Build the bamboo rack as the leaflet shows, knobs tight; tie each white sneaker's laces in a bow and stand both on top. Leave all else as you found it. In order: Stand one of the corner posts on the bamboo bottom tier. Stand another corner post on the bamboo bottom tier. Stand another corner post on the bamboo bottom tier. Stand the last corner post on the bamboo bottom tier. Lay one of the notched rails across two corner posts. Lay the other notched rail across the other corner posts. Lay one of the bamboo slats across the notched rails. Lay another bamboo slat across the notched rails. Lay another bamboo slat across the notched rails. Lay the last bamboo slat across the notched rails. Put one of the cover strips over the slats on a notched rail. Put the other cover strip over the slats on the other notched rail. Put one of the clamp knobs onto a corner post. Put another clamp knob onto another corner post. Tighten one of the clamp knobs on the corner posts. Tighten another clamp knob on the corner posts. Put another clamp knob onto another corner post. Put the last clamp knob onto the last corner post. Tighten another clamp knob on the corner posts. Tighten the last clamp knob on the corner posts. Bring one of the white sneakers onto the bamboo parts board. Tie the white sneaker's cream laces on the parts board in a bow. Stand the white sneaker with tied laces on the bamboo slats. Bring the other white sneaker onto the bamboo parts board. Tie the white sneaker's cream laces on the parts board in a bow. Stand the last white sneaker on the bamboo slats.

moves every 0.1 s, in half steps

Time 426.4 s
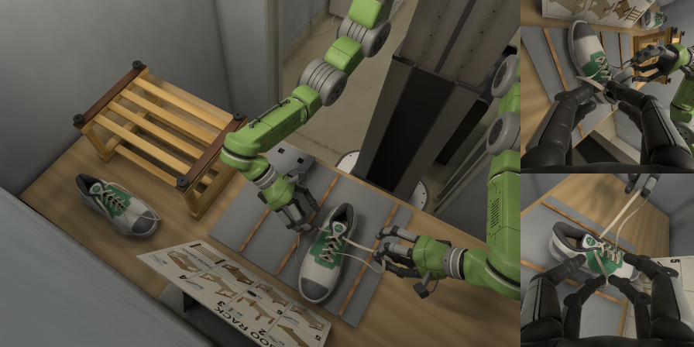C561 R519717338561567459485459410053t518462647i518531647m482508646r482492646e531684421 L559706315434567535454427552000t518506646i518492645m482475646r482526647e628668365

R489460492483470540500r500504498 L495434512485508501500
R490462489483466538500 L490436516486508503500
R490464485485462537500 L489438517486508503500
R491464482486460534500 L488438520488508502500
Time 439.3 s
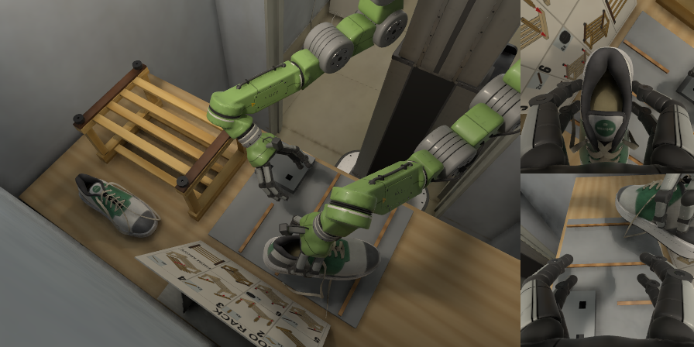C561 R510716366564564457445500417093t518444647i518553647m482554647r482445647e534668435 L512713317465594498497501600063t518539646i518460646m482453647r482541647e593679362

Rt500506499i500488496m500489498r500510499 L559450483501476497500
Rt500507500i500488492m500489494r500510497 L561452482501474497500
Rt500508500i500487486m500488488r500511492 L562456481502474499500
Rt500509498i500488488m500488486r500513486 L565460482502474499500
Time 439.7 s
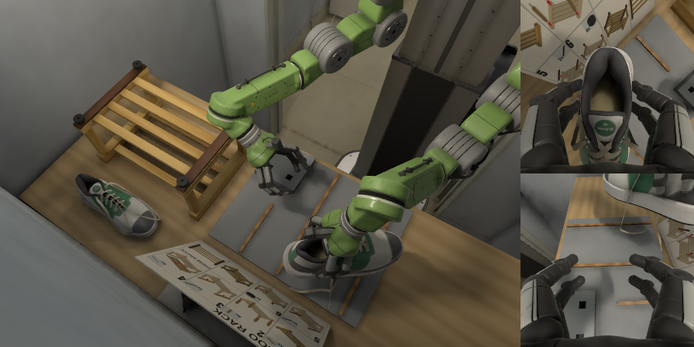C561 R509716366564564457445500417069t518452647i518536639m482539641r482458644e534668435 L524704313466594493479500598063t518539646i518460646m482453647r482541647e600678362

Rt500509494i500490492m500489490r500512487 L570462482499474498500
Rt500509491i500490497m500490495r500511492 L570464482499474498500
Rt500509488i500494499m500490499r500510497 L570470479501474497500
R509500495499500498500t500511490i500494500m500494500r500506499e501510497 L570474479501476497500
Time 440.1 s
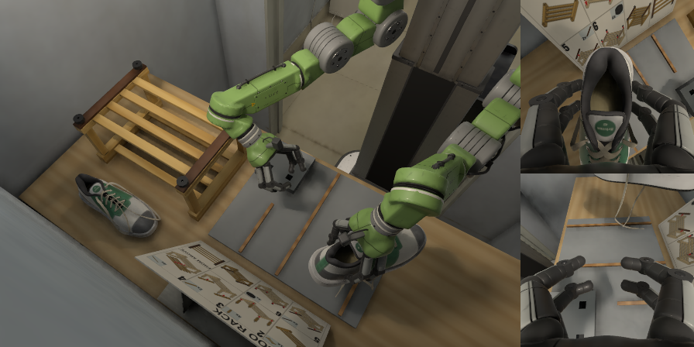C561 R510716366564564457445500417044t518464637i518525631m482525631r482473631e534668435 L538697308468594486461500592063t518539646i518460646m482453647r482541647e607678363

R527506482497500495500t500509493i500495499m500494499r500506499 L573478480501476497500
R543512466495500491500t500507497i500496500r500506499 L573480480501474497500
R559518454491500487500t500507499i500497500 L573482480502474499500
R569520446487500484500t500506500r500503500e508514494 L573482480502474499500e528500501
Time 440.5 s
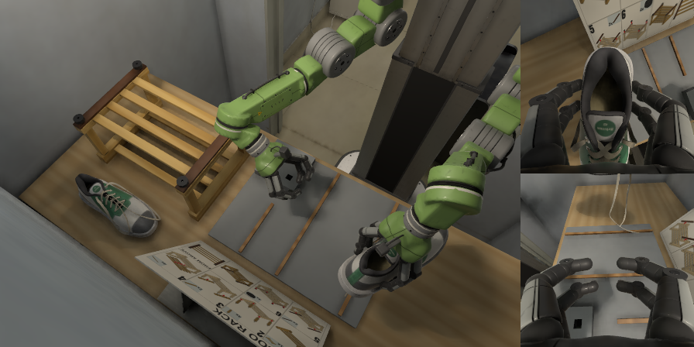C561 R517718359568558455445500417029t518475631i518520631m482520630r482480630e536672434 L553693304471594481445500584063t518539646i518460646m482453647r482541647e613677365

R571522445487500484500m500499500 L574482482501474497500e527496504
R571522445489500483500t500501500 L574482482501474497500
R571520445489502483500t500501499i500496498m500496499r500504498 L573482480501474497500
R571520445489502483500t500501500i500500499m500499500r500501500 L571482481499474498500
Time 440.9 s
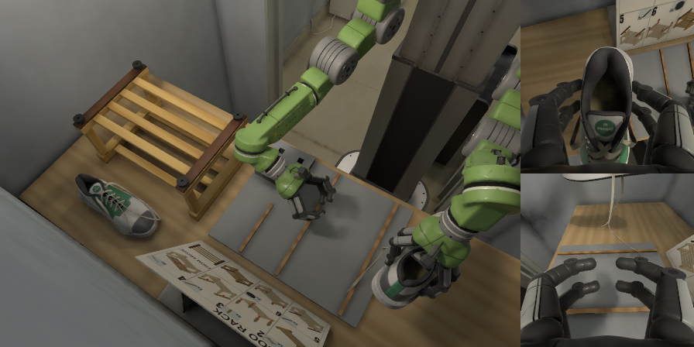C561 R532722346574546451445500416023t518479630i518518630m482519630r482482630e538675430 L568690299475594476430500572063t518539646i518460646m482453647r482541647e620676366

R571520445487502484500t500502500i500501500r500499500 L571482481499476498500
R570522444487502484500i500502501m500502501r500498501 L568482483501476497500e523480506
R570522444489502483500 L562484484502478499500
R566520448490502485500 L548486489502484499500
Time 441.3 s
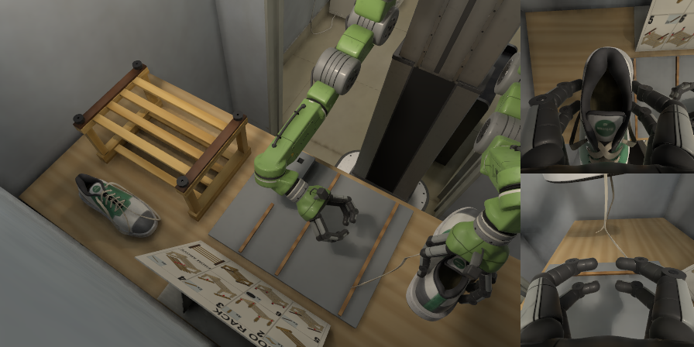C561 R547727333579533448445500416022t518481630i518519630m482519631r482481630e540680425 L582687294479594472419500559063t518539646i518460646m482453647r482541647e625673367

R556518455491502487500 L525492496501492497500
R542510467491502491500 L507494501
R521504485
hold
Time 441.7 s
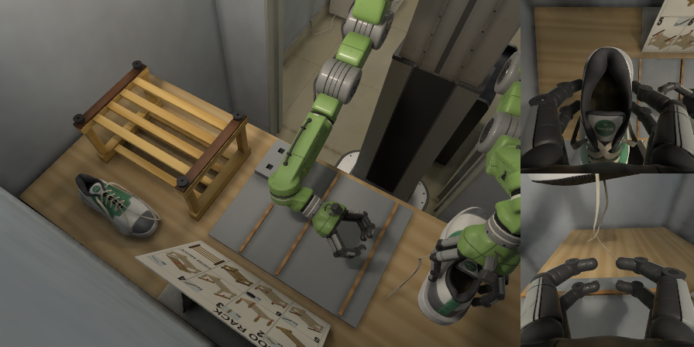C561 R556729326581525446445500417022t518481630i518519630m482519631r482481631e541683421 L585687293481594471417500556063t518539646i518460646m482453647r482541647e626673367

R500498504499500498500
hold
hold
hold
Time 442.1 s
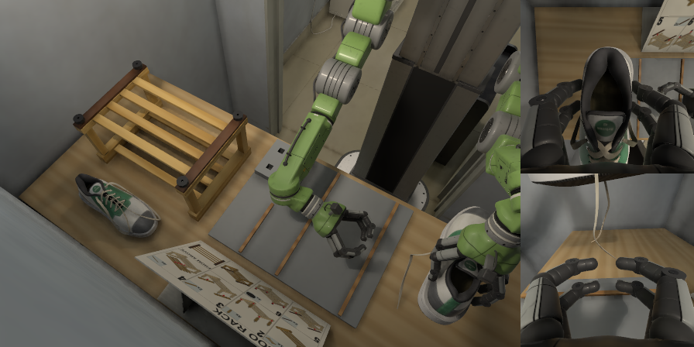C561 R556729326581524446445500417022t518481630i518519630m482519631r482481631e541683421 L585686293481594471417501556063t518539646i518460646m482453647r482541647e626673367

hold
L497498504
hold
hold
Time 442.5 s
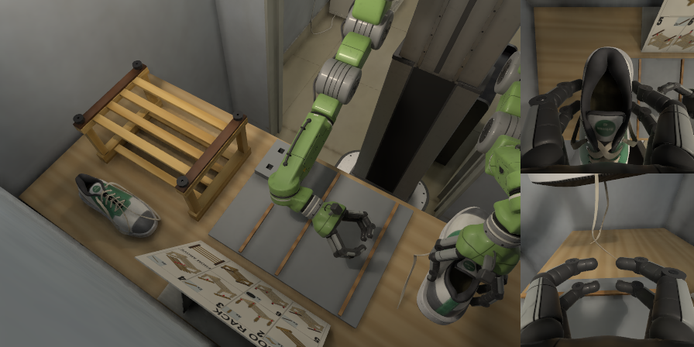C561 R556729326581524446445500417022t518481630i518519630m482519631r482481631e541683421 L585687293481594471417501556063t518539646i518460646m482453647r482541647e625673367

hold
hold
hold
hold
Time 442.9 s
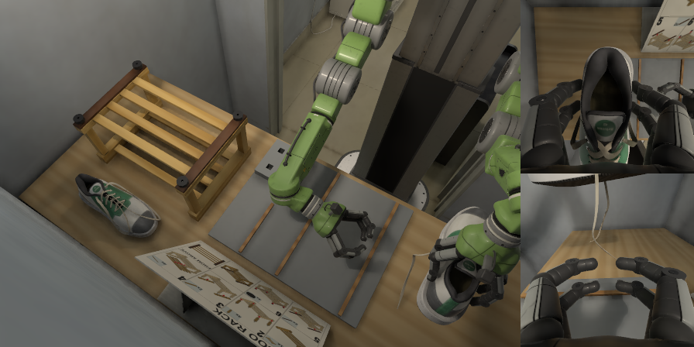C561 R556729326581524446445500417022t518481630i518519630m482519631r482481631e541683421 L585687293481594471417501556063t518539646i518460646m482453647r482541647e625673367

hold
hold
hold
hold
